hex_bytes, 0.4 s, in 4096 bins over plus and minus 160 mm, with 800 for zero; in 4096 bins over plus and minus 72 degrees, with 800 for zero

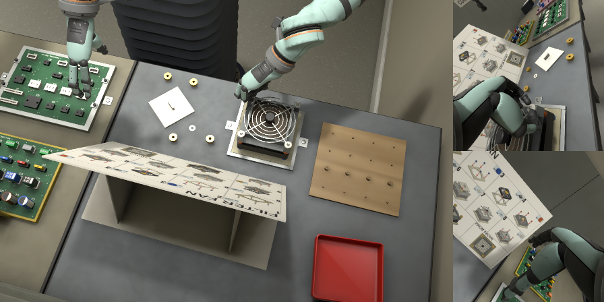R -252 689 458, 0 100 0, -25 0 -97, 81, tips 13 -10 103, 18 89 104, 3 90 105. L 56 855 504, 0 100 0, 86 0 50, 5, tips 14 -26 91, 15 -50 92, 5 -37 62. Base. Camera 933, 0 92 39, 100 0 0

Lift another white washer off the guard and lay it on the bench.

800800800800800800000800800800800800800800800800800800800800800800F998007EA7F280280C7F48008027DC800800800
